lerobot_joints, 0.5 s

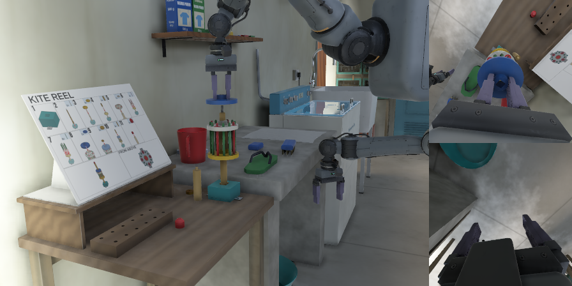R joints 9 -7 -40 76 -2 -87 42, 388 51 598, 0 0 -100, 0 -100 0, 94. L joints 18 131 -23 123 -67 31 96, 291 518 1037, 0 0 -100, 31 95 0, 30. Torso joints 338. Base. Camera -897 925 1147, 93 -30 -21, -31 -95 -3
{"right_j1.pos": 9.0, "right_j2.pos": -7.4, "right_j3.pos": -39.8, "right_j4.pos": 75.7, "right_j5.pos": -1.8, "right_j6.pos": -87.3, "right_j7.pos": 42.1, "right_grip.pos": 100, "left_j1.pos": 18.2, "left_j2.pos": 130.7, "left_j3.pos": -23.3, "left_j4.pos": 122.9, "left_j5.pos": -66.8, "left_j6.pos": 31.2, "left_j7.pos": 96.5, "left_grip.pos": 32, "t1.pos": 337.9, "forward.pos": 0.0, "left.pos": 0.0, "turn_left.pos": 0.0}

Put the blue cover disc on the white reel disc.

{"right_j1.pos": 9.0, "right_j2.pos": -7.4, "right_j3.pos": -39.8, "right_j4.pos": 75.7, "right_j5.pos": -1.8, "right_j6.pos": -87.3, "right_j7.pos": 42.1, "right_grip.pos": 100, "left_j1.pos": 18.3, "left_j2.pos": 128.3, "left_j3.pos": -25.8, "left_j4.pos": 123.8, "left_j5.pos": -65.6, "left_j6.pos": 28.1, "left_j7.pos": 98.0, "left_grip.pos": 0, "t1.pos": 337.9, "forward.pos": -0.2, "left.pos": 0.0, "turn_left.pos": 0.0}
